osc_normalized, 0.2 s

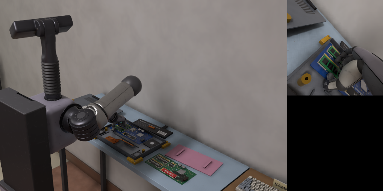R 502 73 15, 13 9 -99, 99 -7 13, 20, tips 13 17 90, 14 63 92, 5 37 61, -8 34 53. Base. Camera -699 -1060 991, 70 57 -43, 64 -77 3

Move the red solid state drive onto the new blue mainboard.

[-0.004, -0.001, 0.090, 0.000, 0.000, 0.000, 0.48, 0.000, 0.000, 0.000, 0.000, 0.000, 0.000, 0.000, 0.000, 0.000, 0.000, -0.005, 0.011, 0.000, 0.000, 0.000]
